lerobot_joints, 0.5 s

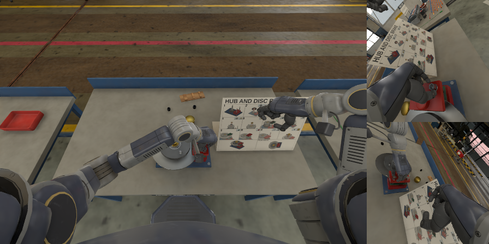R joints 82 47 -55 113 77 -101 -33, 381 -310 313, 0 0 -100, 70 71 0, 16, tips 17 25 107, 17 69 108, 6 43 74, -10 40 66, -21 39 60. L joints 18 31 -77 97 34 -66 -6, 361 -102 143, 0 0 -100, -35 94 0, 14, tips 20 -25 125, 15 -64 126, 6 -44 74, -10 -40 66, -21 -39 59. Torso joints 729. Base. Head 0 57. Camera 101 -2 756, 54 0 -84, 0 -100 0
{"right_j1.pos": 82.4, "right_j2.pos": 46.8, "right_j3.pos": -54.9, "right_j4.pos": 112.9, "right_j5.pos": 76.9, "right_j6.pos": -100.9, "right_j7.pos": -32.6, "right_grip.pos": 17, "right_thumb_x.pos": 16.9, "right_thumb_y.pos": 24.6, "right_thumb_z.pos": 106.5, "right_index_x.pos": 17.0, "right_index_y.pos": 68.7, "right_index_z.pos": 107.9, "right_middle_x.pos": 6.4, "right_middle_y.pos": 43.1, "right_middle_z.pos": 73.9, "right_ring_x.pos": -9.7, "right_ring_y.pos": 40.3, "right_ring_z.pos": 66.3, "right_little_x.pos": -21.0, "right_little_y.pos": 39.4, "right_little_z.pos": 59.8, "left_j1.pos": 18.3, "left_j2.pos": 31.0, "left_j3.pos": -77.1, "left_j4.pos": 96.8, "left_j5.pos": 34.4, "left_j6.pos": -65.7, "left_j7.pos": -5.6, "left_grip.pos": 14, "left_thumb_x.pos": 19.5, "left_thumb_y.pos": -25.1, "left_thumb_z.pos": 125.0, "left_index_x.pos": 15.0, "left_index_y.pos": -63.9, "left_index_z.pos": 125.8, "left_middle_x.pos": 5.9, "left_middle_y.pos": -44.0, "left_middle_z.pos": 74.5, "left_ring_x.pos": -9.7, "left_ring_y.pos": -39.9, "left_ring_z.pos": 65.9, "left_little_x.pos": -21.2, "left_little_y.pos": -39.3, "left_little_z.pos": 59.4, "t1.pos": 728.8, "forward.pos": 0.0, "left.pos": 0.0, "turn_left.pos": 0.0, "pan.pos": 0.1, "tilt.pos": 57.3}

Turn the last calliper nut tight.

{"right_j1.pos": 82.5, "right_j2.pos": 46.7, "right_j3.pos": -54.9, "right_j4.pos": 113.0, "right_j5.pos": 76.9, "right_j6.pos": -101.0, "right_j7.pos": -32.7, "right_grip.pos": 17, "right_thumb_x.pos": 16.9, "right_thumb_y.pos": 24.0, "right_thumb_z.pos": 106.6, "right_index_x.pos": 17.3, "right_index_y.pos": 69.0, "right_index_z.pos": 107.6, "right_middle_x.pos": 6.4, "right_middle_y.pos": 43.5, "right_middle_z.pos": 73.3, "right_ring_x.pos": -9.7, "right_ring_y.pos": 40.3, "right_ring_z.pos": 66.3, "right_little_x.pos": -21.7, "right_little_y.pos": 39.5, "right_little_z.pos": 59.3, "left_j1.pos": 20.5, "left_j2.pos": 27.6, "left_j3.pos": -80.7, "left_j4.pos": 100.7, "left_j5.pos": 29.9, "left_j6.pos": -66.7, "left_j7.pos": -3.2, "left_grip.pos": 9, "left_thumb_x.pos": 14.8, "left_thumb_y.pos": -30.1, "left_thumb_z.pos": 124.3, "left_index_x.pos": 14.7, "left_index_y.pos": -63.5, "left_index_z.pos": 125.7, "left_middle_x.pos": 5.8, "left_middle_y.pos": -44.0, "left_middle_z.pos": 74.6, "left_ring_x.pos": -10.5, "left_ring_y.pos": -40.2, "left_ring_z.pos": 65.4, "left_little_x.pos": -20.9, "left_little_y.pos": -39.3, "left_little_z.pos": 59.5, "t1.pos": 728.9, "forward.pos": 0.2, "left.pos": 0.1, "turn_left.pos": 0.0, "pan.pos": 0.1, "tilt.pos": 57.2}
